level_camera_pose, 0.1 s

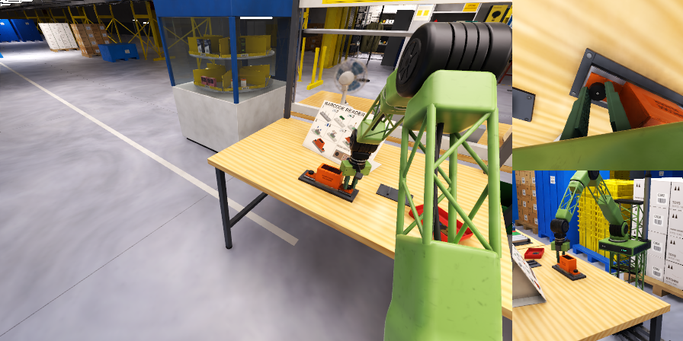R 421 631 748, 0 100 0, -100 0 -2, 25. Base. Camera 666, 0 58 82, 100 0 0
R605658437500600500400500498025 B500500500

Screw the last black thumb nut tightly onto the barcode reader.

R605658437500600500400500498040
